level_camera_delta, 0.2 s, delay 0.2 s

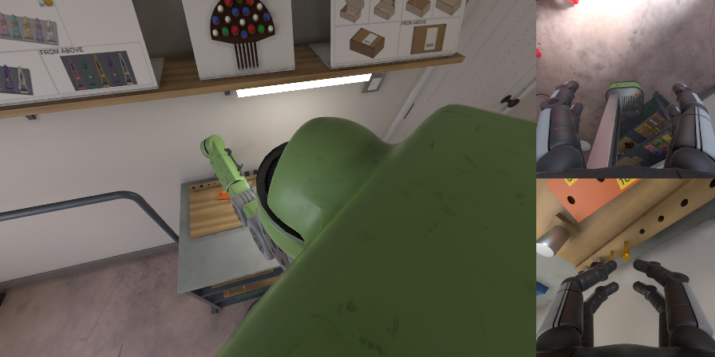R -174 748 652, 14 92 36, -93 0 36, 22, tips 18 -19 146, 18 19 146, -18 19 146, -18 -19 146. L -298 604 -562, 1 100 0, -82 0 58, 126, tips 18 74 147, 18 -74 147, -18 -74 147, -18 74 147. Base. Head -60 52. Camera 1662, 0 78 62, 100 0 0

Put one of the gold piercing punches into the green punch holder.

R500511500500500500501t500500500i500501500m500500500r500500500 L500500500 B500500500 E499500
